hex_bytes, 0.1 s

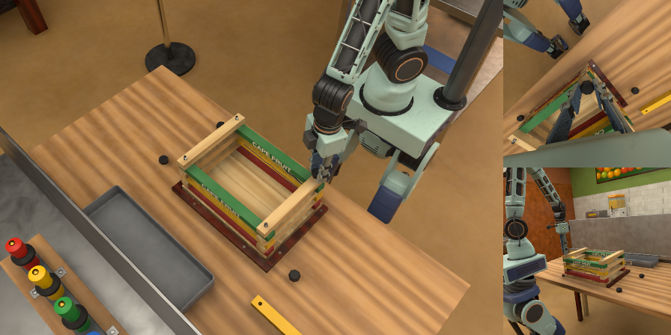R 166 968 681, 0 100 0, 37 0 -93, 28. Base. Camera 1154, -1 81 58, 100 1 0

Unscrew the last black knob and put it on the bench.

80180078D7FE80B80EFD3800800800
